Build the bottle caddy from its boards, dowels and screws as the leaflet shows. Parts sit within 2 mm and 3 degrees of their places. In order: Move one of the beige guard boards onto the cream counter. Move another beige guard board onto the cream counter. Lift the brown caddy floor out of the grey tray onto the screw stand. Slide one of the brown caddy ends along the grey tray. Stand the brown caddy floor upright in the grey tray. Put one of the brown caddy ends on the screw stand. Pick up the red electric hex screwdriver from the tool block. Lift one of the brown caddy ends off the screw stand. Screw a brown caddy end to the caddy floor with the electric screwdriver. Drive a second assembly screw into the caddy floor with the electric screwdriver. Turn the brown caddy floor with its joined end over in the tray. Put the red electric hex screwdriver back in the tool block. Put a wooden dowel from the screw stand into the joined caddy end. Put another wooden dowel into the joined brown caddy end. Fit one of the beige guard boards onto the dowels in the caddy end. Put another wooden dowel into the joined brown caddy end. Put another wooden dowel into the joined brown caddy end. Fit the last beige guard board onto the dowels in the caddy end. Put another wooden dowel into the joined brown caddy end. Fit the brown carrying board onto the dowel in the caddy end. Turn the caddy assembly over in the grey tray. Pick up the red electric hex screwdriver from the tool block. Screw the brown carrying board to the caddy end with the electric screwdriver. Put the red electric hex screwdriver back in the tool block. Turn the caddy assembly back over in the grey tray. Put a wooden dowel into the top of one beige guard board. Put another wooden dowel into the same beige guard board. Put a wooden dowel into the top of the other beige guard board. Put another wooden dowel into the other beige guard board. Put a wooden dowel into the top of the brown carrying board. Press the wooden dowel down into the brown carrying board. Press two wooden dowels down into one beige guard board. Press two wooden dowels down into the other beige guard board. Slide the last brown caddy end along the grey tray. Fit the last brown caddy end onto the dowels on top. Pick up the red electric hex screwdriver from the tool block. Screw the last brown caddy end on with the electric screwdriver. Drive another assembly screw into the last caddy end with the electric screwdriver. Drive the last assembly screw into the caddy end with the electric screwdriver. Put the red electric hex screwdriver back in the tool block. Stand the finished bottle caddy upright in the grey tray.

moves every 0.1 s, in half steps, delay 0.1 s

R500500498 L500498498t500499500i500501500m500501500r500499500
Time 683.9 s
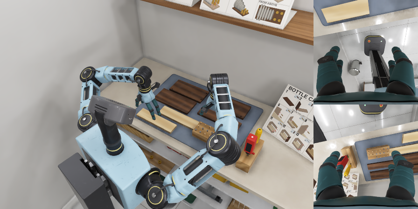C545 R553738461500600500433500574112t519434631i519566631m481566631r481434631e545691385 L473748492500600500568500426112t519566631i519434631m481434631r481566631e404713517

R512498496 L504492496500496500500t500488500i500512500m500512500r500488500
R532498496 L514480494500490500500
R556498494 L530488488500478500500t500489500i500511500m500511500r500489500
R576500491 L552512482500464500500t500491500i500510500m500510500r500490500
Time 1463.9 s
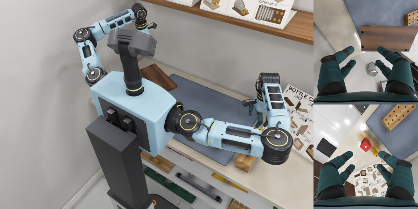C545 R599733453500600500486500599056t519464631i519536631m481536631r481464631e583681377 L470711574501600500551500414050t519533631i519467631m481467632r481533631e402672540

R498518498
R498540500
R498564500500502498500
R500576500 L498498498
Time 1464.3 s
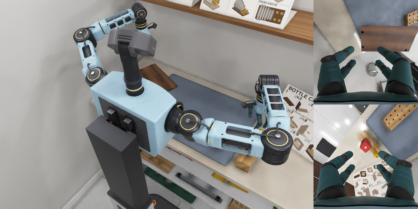C545 R599737453500600500486500599056t519464631i519536631m481536631r481464631e583681377 L470711574501600500551500414050t519533631i519467631m481467632r481533631e402672540

R500582500500500498500
R500580498
R498570498
R498558498
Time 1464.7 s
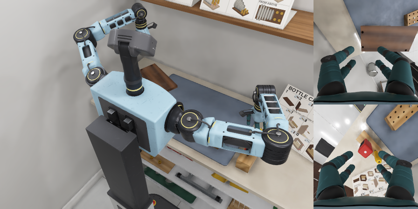C545 R599751453500600499486501599056t519464631i519536631m481536631r481464631e583683379 L470711574501600500551500414050t519533631i519467631m481467632r481533631e402672540

R498546498
R498534498
hold
R498508498
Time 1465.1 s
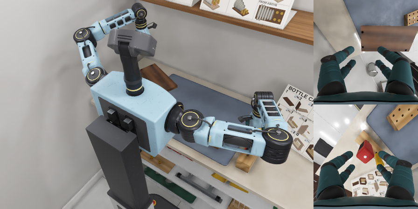C545 R599759453500600500486500599056t519464631i519536631m481536631r481464631e584684380 L470711574501600500551500414050t519533631i519467631m481467632r481533631e402672540

hold
hold
hold
R500518498
R500540498500500502500
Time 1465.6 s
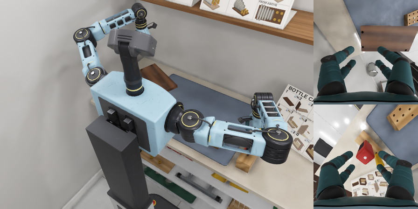C545 R599760453500600500486500599056t519464631i519536631m481536631r481464631e584684381 L470711574501600500551500414050t519533631i519467631m481467632r481533631e402672540

R502560496
R502566496502500502500
R502570496
R500568498
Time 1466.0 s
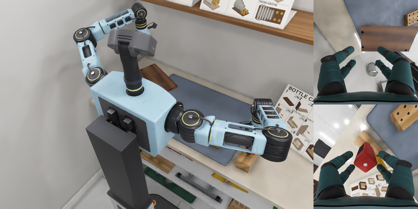C545 R600770453499600500487500599056t519464631i519536631m481536631r481464631e585685383 L470711574501600500551500414050t519533631i519467631m481467632r481533631e402672540

R498564498
R498558498
R498546498502500500500
R498534498
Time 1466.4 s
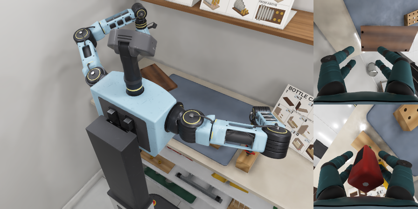C545 R600781453499600500486500599056t519464631i519536631m481536631r481464631e586688387 L470711574501600500551500414050t519533631i519467631m481467632r481533631e402672540

R498520498
hold
hold
Rt500506500i500494500m500494500r500506500
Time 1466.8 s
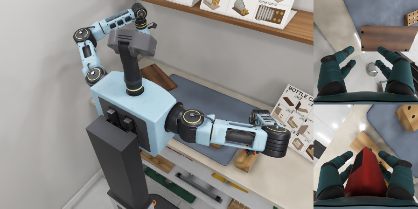C545 R600785453499600501486499599056t519464631i519536631m481536631r481464631e587689389 L470711574501600500551500414050t519533631i519467631m481467632r481533631e402672540

Rt500512500i500488500m500488500r500512500
Rt500512500i500488500m500488500r500512500
Rt500512500i500488500m500488500r500513500
Rt500508500i500491500m500491500
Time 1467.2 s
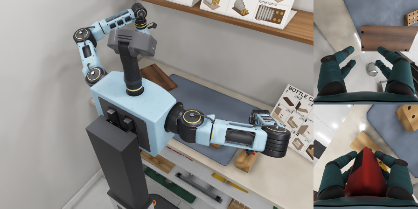C545 R600785453499600501486499599035t519475631i519526631m481526631r481474631e587689389 L470711574501600500551500414050t519533631i519467631m481467632r481533631e402672540

Rt500510497i500485495m500485495r500516495
Rt500519492i500470486m500471486r500529486
Rt500525487i500462478m500464479r500535479
Rt500523489i500465480m500467481r500532481
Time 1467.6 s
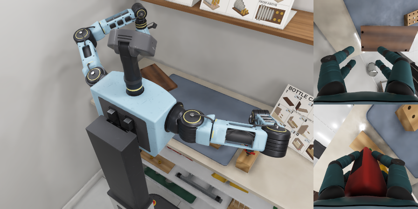C545 R600785453499600501486499599022t519481630i519520630m481518630r481483630e587689389 L470711574501600500551500414050t519533631i519467631m481467632r481533631e402672540

Ri500464480r500532481
Rm500467481r500532481
Rt499522489i500464479
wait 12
R498494498
R498486498
